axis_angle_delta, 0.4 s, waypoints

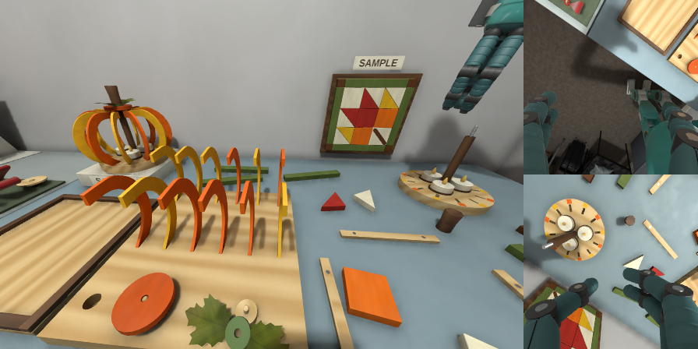R 340 -496 202, 11 4 -99, -28 96 0, 30, tips 0 -24 145, 12 23 147, -12 23 146. L 299 371 316, 0 0 -100, 0 -100 0, 126, tips 0 75 145, 12 -74 147, -12 -74 147. Base. Head -25 29. Camera 190 -39 234, 79 -37 -48, -43 -90 0

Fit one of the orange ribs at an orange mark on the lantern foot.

right position: 4.5 13.9 -1.0; rotation: -0.01 0.09 -1.00 21.5; gripper: 3.0; thumb: 0.0 -0.1 0.0; index: 0.0 0.0 0.0; middle: 0.0 0.0 0.0
left position: 0.0 0.0 0.0
base: 0.0 0.0 0.0
